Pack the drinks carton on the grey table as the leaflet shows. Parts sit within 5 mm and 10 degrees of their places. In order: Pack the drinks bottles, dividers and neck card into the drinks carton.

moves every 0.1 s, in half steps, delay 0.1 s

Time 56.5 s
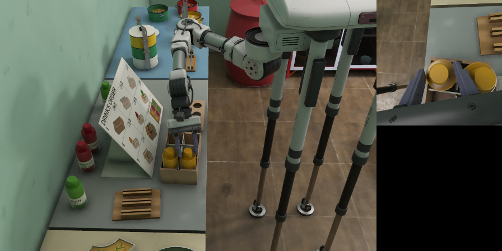C541 R492740483513582444403500478047e492686606

R492466507
R481458510500502500513
R466450513
R454444515500502500500
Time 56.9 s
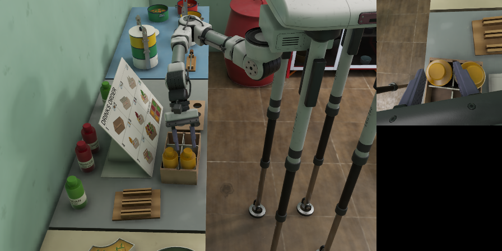C541 R489733484512582444402500479047e493683607

R437442517500504500500
R422444518500506500500
R414446518500508500500
R410448518500508500500
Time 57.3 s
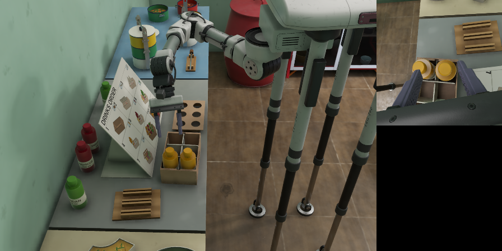C541 R475720488510582443402500482060e494679608

R408448519500506500500
R408446519500506500500
R408446519500508500500
R408446519500508502500
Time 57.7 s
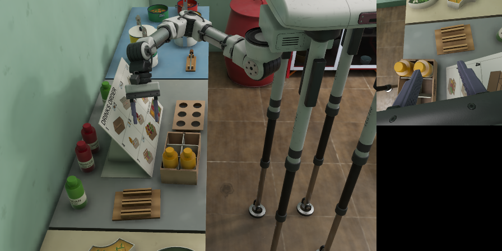C541 R455709492508582443401500487060e492677605

R408448517500508502500
R408448517500508500500
R408454519502508500500
R410462520502506500500
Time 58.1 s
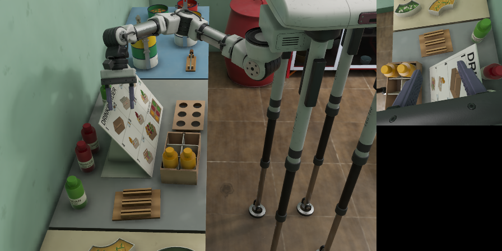C541 R435698495505582443400500492060e488672599

R410478518500506500500
R412498518500508500500
R414522518500508502500
R415542517500508502500
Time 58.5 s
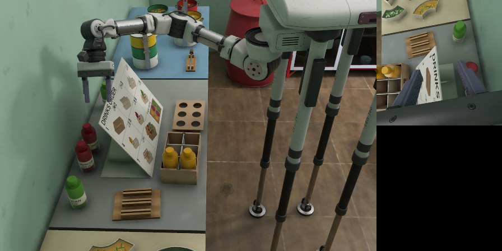C541 R416694499502582443400500497060e482670590

R423560516500508500500
R434574514502506500500
R447584511502506502500
R459586508
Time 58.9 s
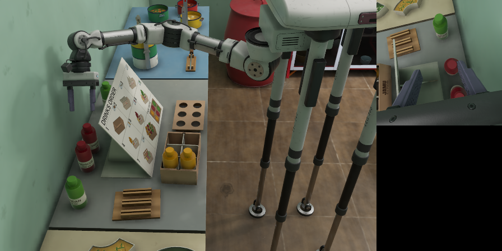C541 R400707502499582443400500501060e477676583

R476582507
R487572501500502500500
R496558501
R498542500
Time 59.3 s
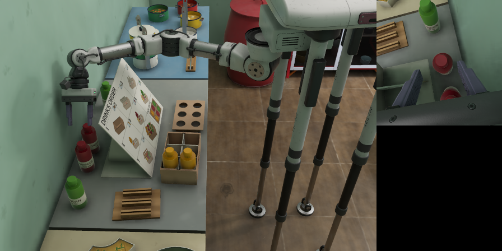C541 R395724503498582443400500503060e475685581

R500522500
hold
hold
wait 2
R499512494
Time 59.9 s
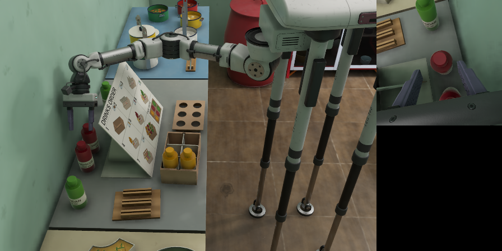C541 R395728503498582443400500503060e475688581

R497524487
R497538477
R498544473
R498542473
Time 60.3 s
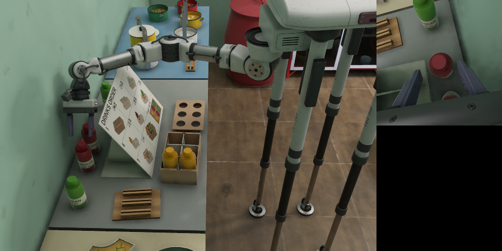C541 R395734500498582443400500503060e475690579

R499536475
R500526482
R498516489
R499506496
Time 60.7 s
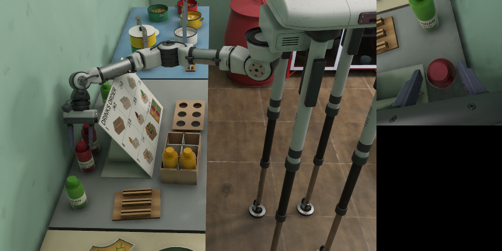C541 R395741495498582443400500503060e474694576

R500502498
R500500500500500500462
R500500500
hold
hold
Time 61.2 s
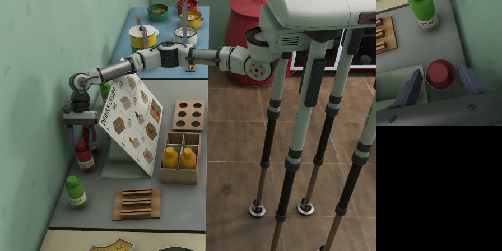C541 R395741495498582443400500503060e473694575

hold
hold
hold
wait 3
R500488500
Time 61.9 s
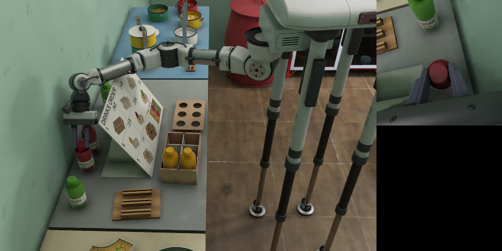C541 R395741495498582443400500503031e473694575

R502476500
R503456497
R506440491
R513428478
